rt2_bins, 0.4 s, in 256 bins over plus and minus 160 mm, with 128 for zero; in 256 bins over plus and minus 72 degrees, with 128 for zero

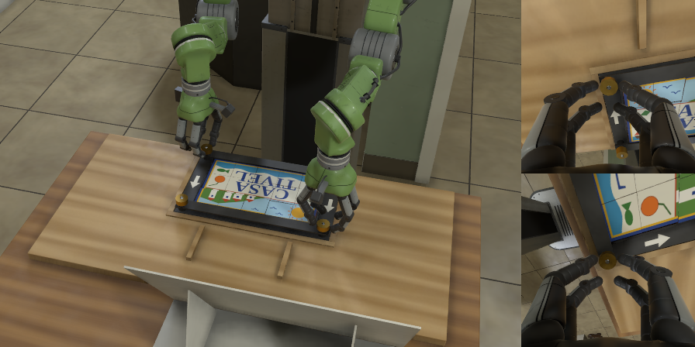R 348 -129 55, 0 0 -100, 99 -14 0, 28, tips 18 -22 147, 18 22 147, -18 16 145, -18 -16 145. L 467 201 55, 0 0 -100, -9 -100 0, 28, tips 19 22 147, 18 -22 147, -18 -16 145, -18 16 145. Base. Camera 1394 403 1004, -70 -26 -66, -35 94 1

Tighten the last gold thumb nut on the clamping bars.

0 139 132 128 128 128 214 191 128 128 127 128 128 128 128 131 129 128 125 129 132 117 128 128 128 216 192 128 127 129 128 129 128 128 126 129 128 130 129 128 128 128
